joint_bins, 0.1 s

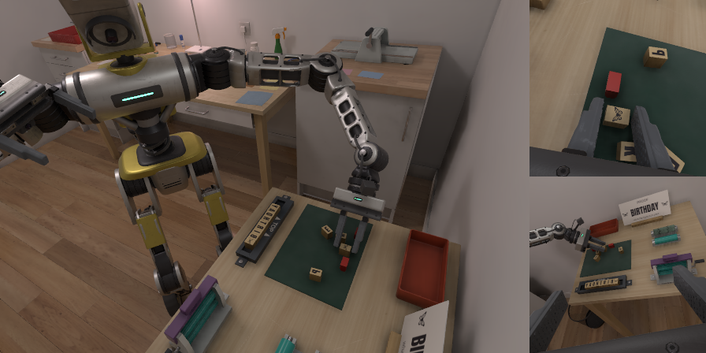R joints 63 60 -13 142 -82 76 36, 330 -123 361, 53 71 -46, 74 -66 -15, 110. L joints 80 67 -102 78 -44 40 -68, 541 337 32, 45 -56 -70, -78 -63 0, 31. Torso joints 379. Base. Camera 885 39 605, -73 25 -64, 39 92 -8

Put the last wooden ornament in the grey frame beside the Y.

128 128 128 128 128 128 128 255 128 128 128 128 128 128 128 0 128 128 128 128
